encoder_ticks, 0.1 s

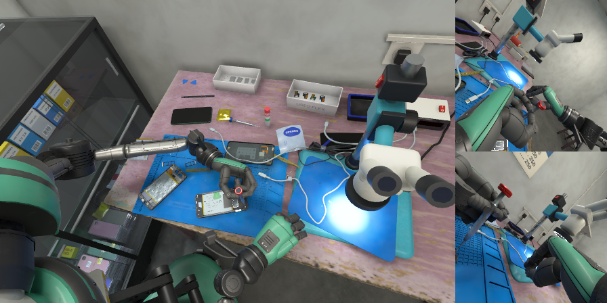R joints 24 21 -61 106 -42 -53 67, 495 46 50, 61 10 -79, 76 24 61, 0, tips 13 40 123, 21 48 125, 4 50 125, -12 51 122, -28 53 109. L joints 7 49 -21 94 136 -55 -15, 414 144 94, -33 -93 -14, -94 33 2, 0, tips 18 -38 105, 19 -54 107, 7 -45 63, -10 -43 56, -22 -41 51. Torso joints 245. Camera 362 -77 694, 13 52 -84, 88 -45 -15
2321,2284,1349,3253,1574,1441,2809,0,13,40,123,21,48,125,4,50,125,-12,51,122,-28,53,109,2129,2600,1811,3113,3600,1423,1877,0,18,-38,105,19,-54,107,7,-45,63,-10,-43,56,-22,-41,51,245

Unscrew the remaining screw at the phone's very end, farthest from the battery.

2321,2284,1349,3254,1574,1441,2810,0,15,42,123,22,51,125,4,50,125,-12,51,122,-28,53,109,2229,2576,1758,3028,3578,1296,1883,0,20,-53,97,22,-40,96,7,-45,63,-11,-43,56,-21,-41,52,245
